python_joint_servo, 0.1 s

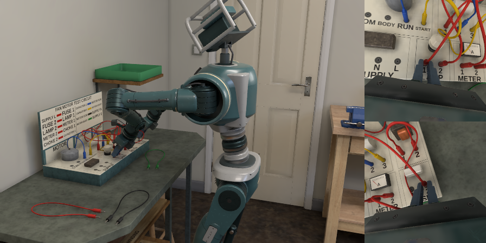R joints 75 58 -101 108 39 -57 76, 520 -276 88, 56 -6 -83, -10 -99 0, 11. L joints 87 10 -119 92 44 -58 98, 525 -11 75, 58 -9 -81, -15 -99 0, 12. Torso joints 461. Base. Camera -290 1482 701, 30 -91 -27, -95 -32 1
right.servo_j([1.305, 1.007, -1.759, 1.891, 0.675, -1.003, 1.329])
right.gripper.move(0.011)
left.servo_j([1.526, 0.168, -2.082, 1.604, 0.767, -1.016, 1.702])
left.gripper.move(0.012)
torso.move(0.461)
base.move(0.000, 0.000, 0.000)

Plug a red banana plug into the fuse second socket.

right.servo_j([1.308, 1.005, -1.759, 1.886, 0.689, -1.001, 1.320])
right.gripper.move(0.000)
left.servo_j([1.509, 0.161, -2.088, 1.579, 0.778, -0.995, 1.688])
left.gripper.move(0.000)
torso.move(0.460)
